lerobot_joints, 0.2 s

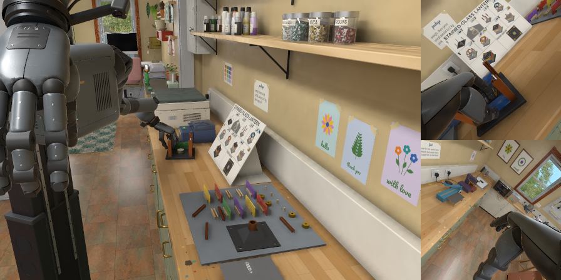R joints 62 114 -44 97 -100 91 -117, 479 -500 530, -1 0 -100, 50 -87 0, 96, tips 17 -13 122, 29 106 123, 6 107 125, -18 107 121. L joints -36 34 67 55 90 -67 -81, -14 748 53, 10 4 -99, -94 -31 -11, 17, tips 17 -30 124, 25 -63 124, 6 -63 124, -13 -40 66. Torso joints 848. Base. Camera 740 -762 660, -31 89 -32, 94 33 0
{"right_j1.pos": 62.0, "right_j2.pos": 113.8, "right_j3.pos": -43.7, "right_j4.pos": 97.4, "right_j5.pos": -100.3, "right_j6.pos": 90.8, "right_j7.pos": -117.2, "right_grip.pos": 100, "right_thumb_x.pos": 16.9, "right_thumb_y.pos": -12.7, "right_thumb_z.pos": 121.9, "right_index_x.pos": 29.1, "right_index_y.pos": 106.0, "right_index_z.pos": 123.5, "right_middle_x.pos": 5.6, "right_middle_y.pos": 107.0, "right_middle_z.pos": 124.6, "right_ring_x.pos": -18.0, "right_ring_y.pos": 106.8, "right_ring_z.pos": 121.1, "left_j1.pos": -36.3, "left_j2.pos": 34.2, "left_j3.pos": 67.1, "left_j4.pos": 54.9, "left_j5.pos": 90.3, "left_j6.pos": -67.4, "left_j7.pos": -80.9, "left_grip.pos": 17, "left_thumb_x.pos": 17.1, "left_thumb_y.pos": -30.2, "left_thumb_z.pos": 123.7, "left_index_x.pos": 25.0, "left_index_y.pos": -63.5, "left_index_z.pos": 124.5, "left_middle_x.pos": 5.6, "left_middle_y.pos": -63.0, "left_middle_z.pos": 124.4, "left_ring_x.pos": -13.1, "left_ring_y.pos": -40.1, "left_ring_z.pos": 66.3, "t1.pos": 848.0, "forward.pos": 0.0, "left.pos": 0.0, "turn_left.pos": 0.0}

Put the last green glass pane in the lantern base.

{"right_j1.pos": 61.9, "right_j2.pos": 114.0, "right_j3.pos": -43.8, "right_j4.pos": 97.4, "right_j5.pos": -100.1, "right_j6.pos": 90.7, "right_j7.pos": -117.3, "right_grip.pos": 100, "right_thumb_x.pos": 16.8, "right_thumb_y.pos": -12.7, "right_thumb_z.pos": 121.9, "right_index_x.pos": 29.1, "right_index_y.pos": 105.9, "right_index_z.pos": 123.5, "right_middle_x.pos": 5.6, "right_middle_y.pos": 107.0, "right_middle_z.pos": 124.6, "right_ring_x.pos": -18.0, "right_ring_y.pos": 106.8, "right_ring_z.pos": 121.1, "left_j1.pos": -39.4, "left_j2.pos": 32.3, "left_j3.pos": 67.8, "left_j4.pos": 62.4, "left_j5.pos": 90.2, "left_j6.pos": -68.3, "left_j7.pos": -76.0, "left_grip.pos": 17, "left_thumb_x.pos": 17.1, "left_thumb_y.pos": -29.8, "left_thumb_z.pos": 123.7, "left_index_x.pos": 25.5, "left_index_y.pos": -64.1, "left_index_z.pos": 124.6, "left_middle_x.pos": 5.6, "left_middle_y.pos": -63.3, "left_middle_z.pos": 124.4, "left_ring_x.pos": -13.4, "left_ring_y.pos": -40.7, "left_ring_z.pos": 65.6, "t1.pos": 848.1, "forward.pos": 0.0, "left.pos": 0.1, "turn_left.pos": 0.0}
